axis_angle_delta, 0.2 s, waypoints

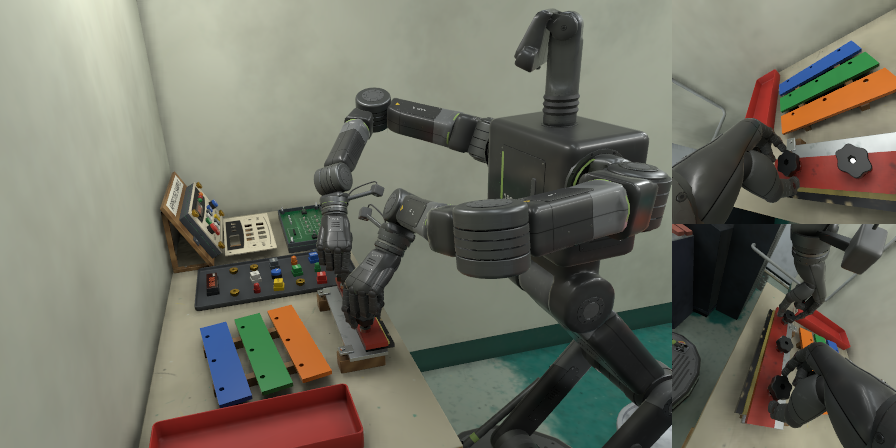R 432 -120 93, 0 0 -100, 25 97 0, 26, tips 15 18 124, 15 75 125, 7 44 74, -10 40 66, -21 39 60. L 437 61 93, -1 0 -100, -91 -42 1, 26, tips 15 -18 125, 15 -75 125, 6 -44 74, -10 -40 66, -22 -39 60. Base. Camera 652 870 637, -19 -90 -38, -97 23 -7

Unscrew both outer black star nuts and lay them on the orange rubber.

right position: 0.1 0.0 0.1; rotation: 0.01 -0.03 -1.00 14.5; gripper: 2.1; thumb: -0.1 0.4 0.0; index: 0.0 -0.4 0.0; middle: 0.0 0.0 0.0; ring: 0.0 0.0 0.0; little: 0.0 0.0 0.0
left position: 0.0 -0.1 0.0; rotation: 0.01 0.01 1.00 6.5; gripper: 2.0; thumb: 0.0 -0.5 0.0; index: 0.0 0.5 0.0; middle: 0.0 0.0 0.0; little: 0.0 0.0 0.0
